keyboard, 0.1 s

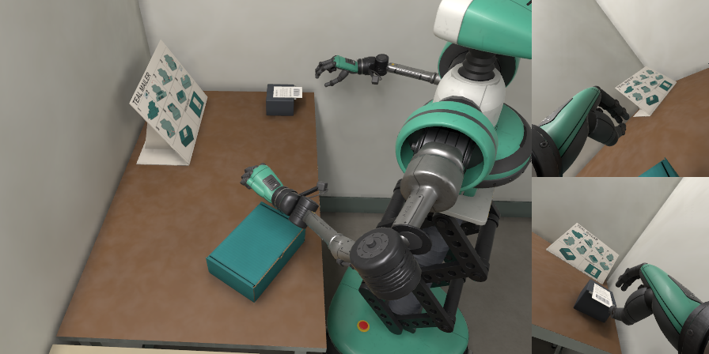R 203 885 1414, -72 69 5, -69 -73 6, 39, tips 15 20 124, 23 74 125, 6 74 126, -10 40 66, -21 39 60. L -54 845 833, -48 69 54, 46 73 -51, 2, tips 10 -34 121, 24 -50 125, 5 -52 127, -10 -40 66, -21 -39 60. Base. Camera 1028, -1 71 71, 100 2 0

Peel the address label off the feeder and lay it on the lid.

L> z2 thumb 1 3 -1 middle -1 1 -1 B 3 -8 0.0
